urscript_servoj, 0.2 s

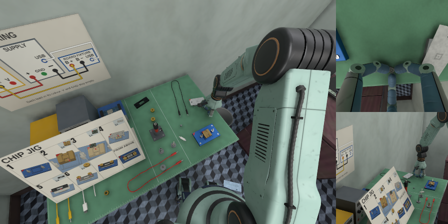R joints -3 42 102 0 28 4, 479 25 -1, 0 0 -100, 100 -2 0, 13, tips 0 -15 132, 13 7 132, -12 7 132. Torso joints 277. Base. Camera 38 219 709, 49 7 -87, 13 -99 0
servoj([-0.0473, 0.7262, 1.7882, -0.0047, 0.4922, 0.0667])
rq_move(231)
set_thumb([0.000, -0.015, 0.132])
set_index([0.013, 0.007, 0.132])
set_middle([-0.012, 0.007, 0.132])
set_torso([0.277])
set_base([0.000, 0.000, 0.0000])

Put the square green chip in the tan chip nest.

servoj([-0.0471, 0.7259, 1.7874, -0.0041, 0.4947, 0.0664])
rq_move(255)
set_thumb([0.000, -0.013, 0.131])
set_index([0.009, 0.005, 0.130])
set_middle([-0.008, 0.004, 0.130])
set_base([0.000, 0.000, 0.0001])
